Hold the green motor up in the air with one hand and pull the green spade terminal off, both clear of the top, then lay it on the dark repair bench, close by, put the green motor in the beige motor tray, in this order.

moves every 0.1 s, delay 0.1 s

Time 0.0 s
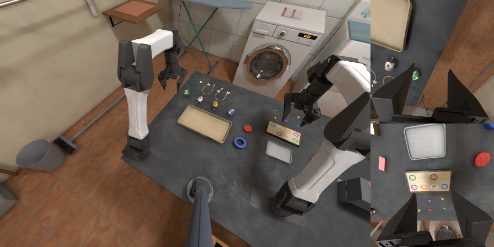C557 R618631336499600498407500536075 L479632389500600497407500536075

hold
L505501504504498499500
L513503509509495498495
L519504513513492497500
L523504515516491497491
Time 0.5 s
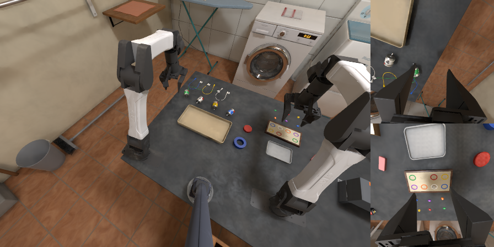C557 R618631336499600498407500536075 L482634391501600505405500532070

L523505515517490497500
L523506515517490497491
L522509515516490496500
L521512515516491496500
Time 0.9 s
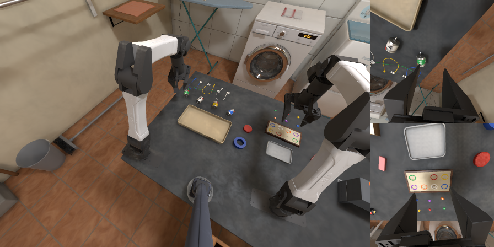C557 R618631336499600498407500536075 L491636397503596527402498519052

L518514513516491497500
L516515511516491497500
L512511508512493498500
L506505504507496499500
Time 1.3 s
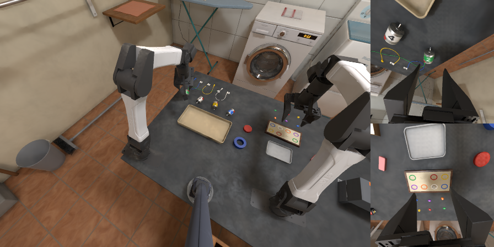C557 R618631336499600498407500536075 L498642402503588547400500506052

L502500502
hold
hold
L501505499
L503515498501500500500
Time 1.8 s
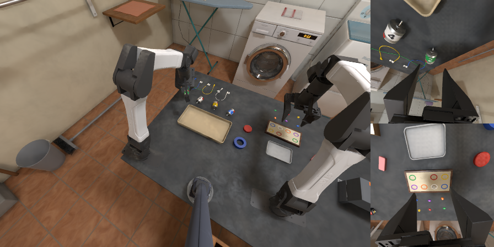C557 R618631336499600498407500536075 L499643403502587550400500504052

L503523499
L503527502501500500500
L502525504501500500500
L501521504
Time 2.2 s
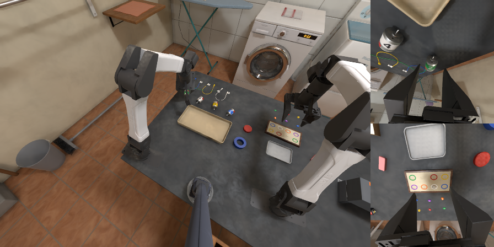C557 R618631336499600498407500536075 L500650403502586551400500504052

L500514502
hold
hold
hold
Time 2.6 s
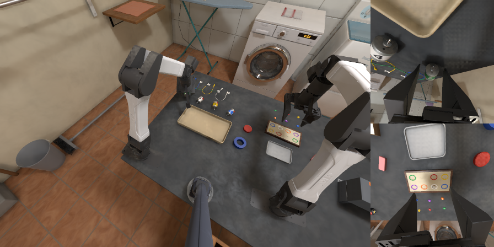C557 R618631336499600498407500536075 L500655404503586552400500504052

L499502500500500501460
L499503500500500501460
L499503500500500500461
hold
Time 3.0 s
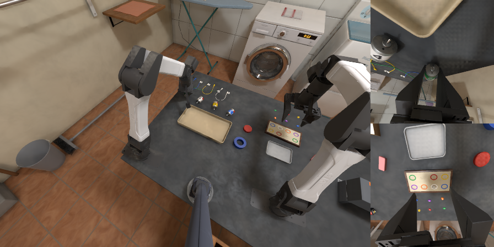C557 R618631336499600498407500536075 L500655404502586552400500504027

L500500499
L500490499
L501477499499501500500
L501463501499503498500
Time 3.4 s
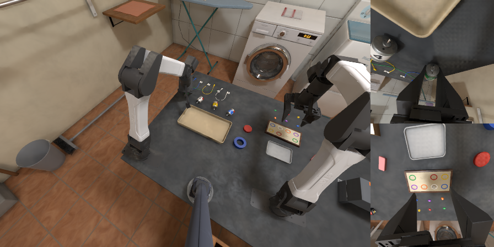C557 R618631336499600498407500536075 L500654404502586551400500504027

L505453503500506495500
L508453502499510491500
L511457500497513489500
L514461497495515488500
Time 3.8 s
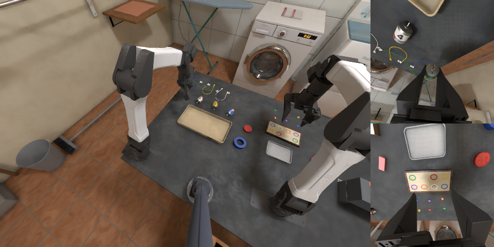C557 R618631336499600498407500536075 L502639403513588546401507514027

L517463495495515489500
L519465494495515489500
L521468493495515488500
L522471492494515488500
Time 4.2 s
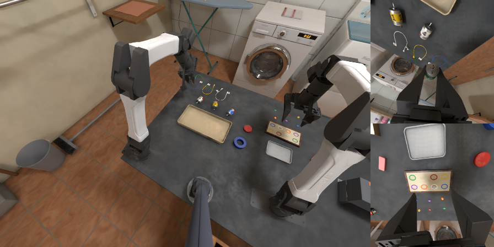C557 R618631336499600498407500536075 L508626400534588534408523533027

R498499501501501500500 L524473489494515488500
R489496507503505502500 L526475486494516488500
R479492513506510504500 L525478484494515489500
R470488519509514506500 L527481480494516489500
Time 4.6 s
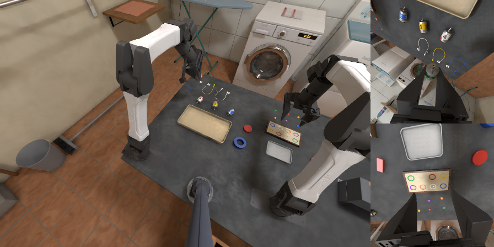C557 R615630337497600500408497540075 L517617395552584517421540547027

R465484522511515508500 L529483476494516488500
R463482521510516509500 L528486474494516488500
R462481520509515510486 L526489473494516488500
R462479519508515512500 L526491472494516488500
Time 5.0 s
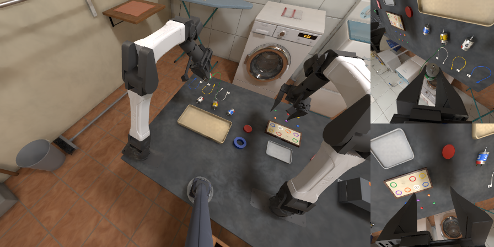C557 R602625345488598514420482557075 L527612386565576498439554558027

R461476518508515513471 L525493470494516487500
R461474516507514514500 L525493470494515487500
R460472514506513514480 L524495470494515488500
R460470512505513515500 L524495470493516488500
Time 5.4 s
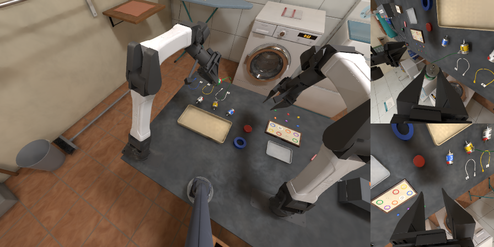C557 R587616352474593527437463568031 L536610375574564478461567563027

R460469510504512516500 L523495469493516488500
R461468508503511517500 L522495469493516488500
R463469506502510516500 L522493470494516488500
R469472503501508514500 L520493473494514489500
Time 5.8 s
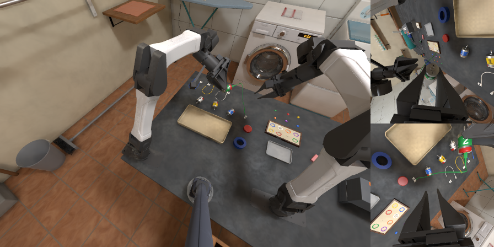C557 R572604356460585536458449575022 L544609363575550457484577562027

R476478501501505511497 L517494478495511491500
R487487500500503507497 L510495486497507494500
hold
L502496497499501498500
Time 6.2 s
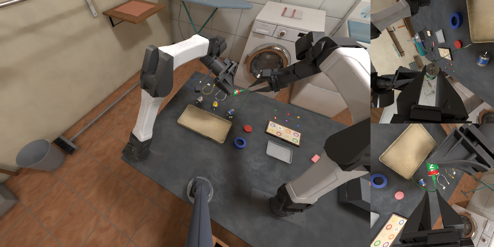C557 R564598357452579539471444578019 L550608356573542446499580560027

L501497498
hold
hold
hold
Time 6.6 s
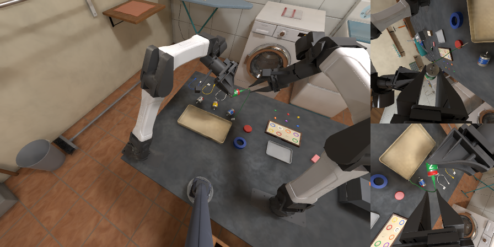C557 R564598357452579539471444578019 L550608357573542446499580560027

hold
hold
hold
hold
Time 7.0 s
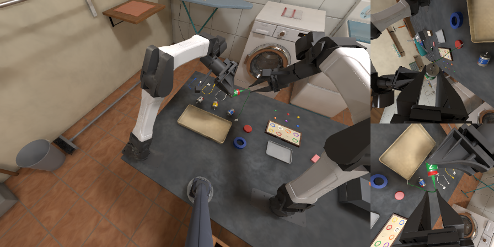C557 R564598357452579539471444578019 L550608357573542446499580560027

hold
hold
hold
hold
